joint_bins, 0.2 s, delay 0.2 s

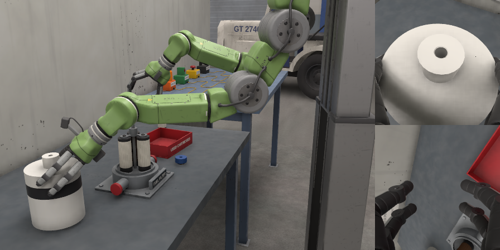R joints -8 -27 48 89 146 83 -24, 563 -170 233, 66 -7 -75, -75 -18 -64, 63, tips 18 -40 147, 18 39 146, -18 40 147, -18 -40 147. L joints 13 4 14 71 14 -47 101, 666 329 129, 74 16 -65, 21 -98 1, 126, tips 18 75 145, 18 -70 146, -18 -69 147, -18 72 146. Torso joints 822. Base. Camera 201 1182 524, 13 -95 -28, -99 -13 -1

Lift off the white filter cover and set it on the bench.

131 134 122 129 132 115 156 130 128 128 128 128 128 128 128 128 128 128 128 128 128 129 127 127 128 129 128 229 128 128 128 128 128 128 128 128 128 128 128 128 128 128 128 128
